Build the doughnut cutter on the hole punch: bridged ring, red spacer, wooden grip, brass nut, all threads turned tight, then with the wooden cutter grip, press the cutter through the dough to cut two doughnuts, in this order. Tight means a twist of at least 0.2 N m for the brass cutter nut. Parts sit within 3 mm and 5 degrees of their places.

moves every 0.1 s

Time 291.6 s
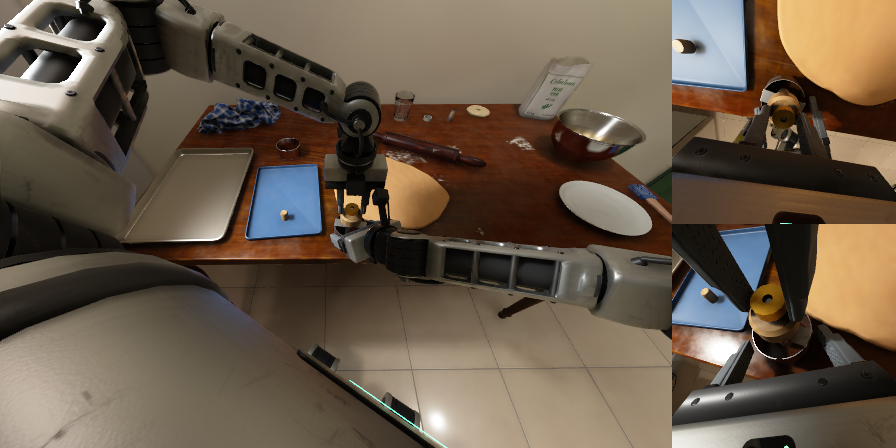C552 R510607329469566568591500541090e588548264 L509592333501600499600499498038e441512333 E530552

R514486476
R518483474499501500500 L500500500500500501526
R525481475497503499500
R531480477495504498500
R538479481494505498500 L500502500
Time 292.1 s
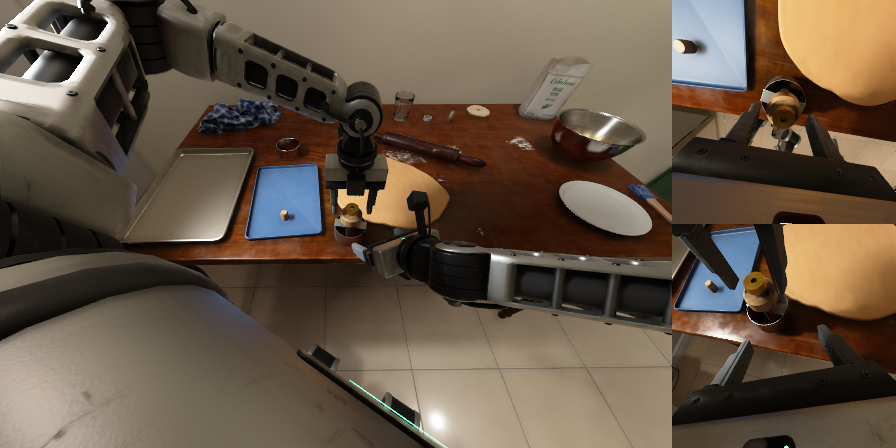C552 R521598317472569567593501538090e601540255 L509592333500600499600500498064e441512333 E530552

R544478484493506498500 L500504500
R547477486492507497500 L500508499
R548477486491508497500 L500511499
R549477486491508497500 L500513500
R548477486492508497500 L500512500
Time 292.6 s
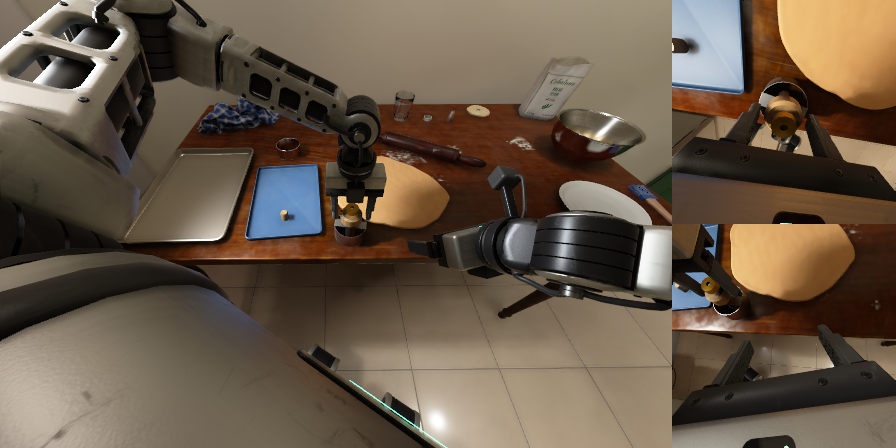C552 R548584308485580558597501524090e614522240 L509598333500600499600500498064e442514334 E530552

R542480488493507498500e511472469 L500509500
R534484490493505498500e507480476 L500505500
R524489493495504498500e505488483 L500503501
R515493496
R507497498499501500500
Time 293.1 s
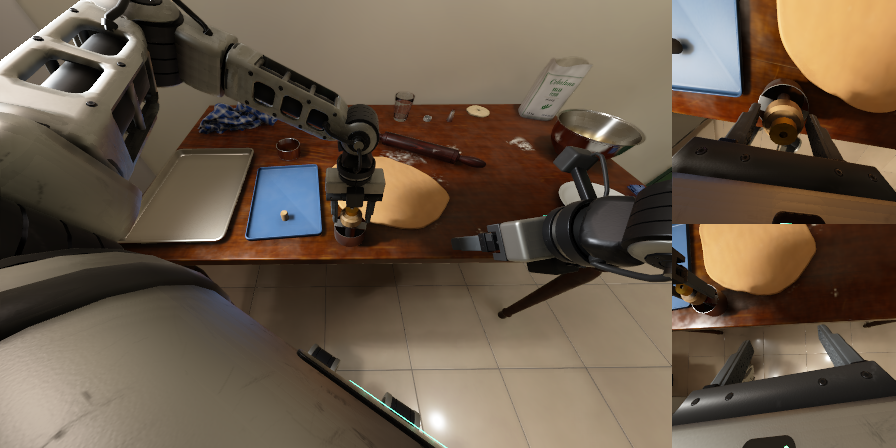C552 R562578304491585553599500517090e618514227 L509600333500600499600500498064e443516334 E530552

hold
hold
L500500500500500500460
L500500500500500500460
L500500500500500500460
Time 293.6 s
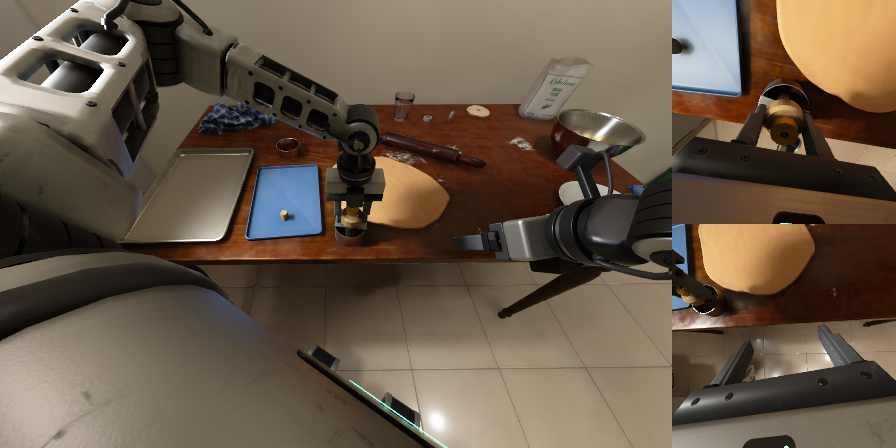C552 R563578304491585552599500516090e618513227 L509600333500600499600500498049e443516334 E530552

L500499500500500500490
L500499500500500500490
L500499500500500500490
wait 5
L500498500
L500495500
L500490500
L500487501
L502485505
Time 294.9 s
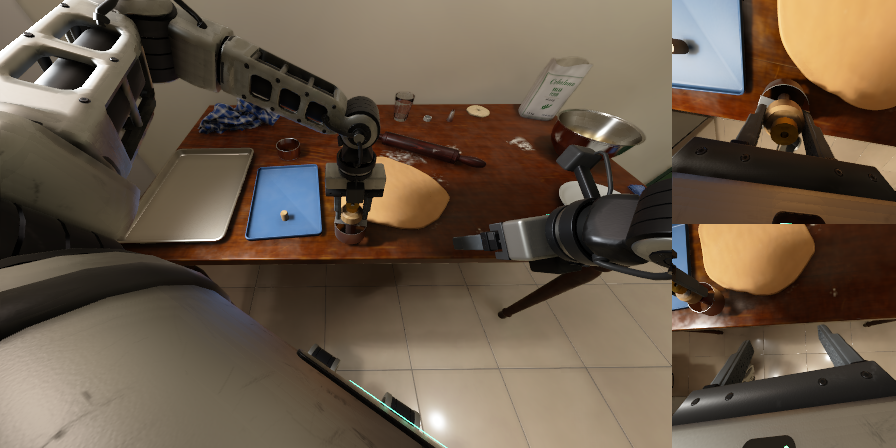C552 R563578304491585552599500516090e618513227 L509597333500600499600500498049e442515334 E530552

L504485512
L506488521
L508492528
L510496535
L511499539e516503502
